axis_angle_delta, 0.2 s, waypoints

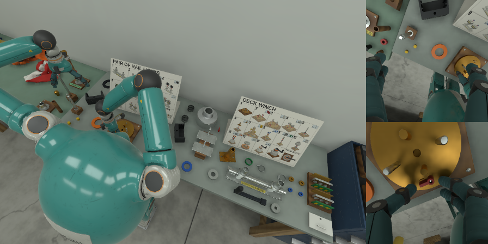R 234 144 51, -3 0 -100, -41 -91 1, 37, tips 0 -26 146, 12 27 148, -12 30 147. L 308 382 266, 1 0 -100, 42 -91 0, 126, tips 0 75 145, 12 -74 147, -12 -74 147. Base. Camera -124 -316 954, 54 13 -83, 36 -93 9

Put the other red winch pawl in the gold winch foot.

right gripper: 3.7; thumb: 0.0 -0.1 0.0; index: 0.0 0.1 0.0; middle: 0.0 -0.3 0.0
left position: 0.0 0.0 0.0
base: 0.0 0.0 0.0
